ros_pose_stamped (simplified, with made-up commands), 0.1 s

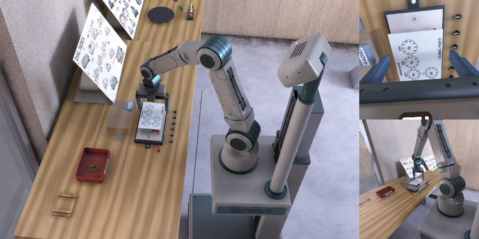R 428 -216 87, -1 0 -100, -100 9 1, 110. Base. Camera 309 1080 1489, 0 -66 -75, -100 -2 2
pose: {position: {x: 0.4276, y: -0.2159, z: 0.0869}, orientation: {x: 0.676, y: -0.737, z: -0.003, w: 0.002}}
gripper: {position: 0.1096}
base: {forward: 0.0000, left: 0.0000, turn_left: 0.000}

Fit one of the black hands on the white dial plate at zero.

pose: {position: {x: 0.4119, y: -0.2240, z: 0.1004}, orientation: {x: 0.630, y: -0.777, z: -0.003, w: 0.002}}
gripper: {position: 0.1100}
base: {forward: -0.0001, left: 0.0000, turn_left: 0.000}
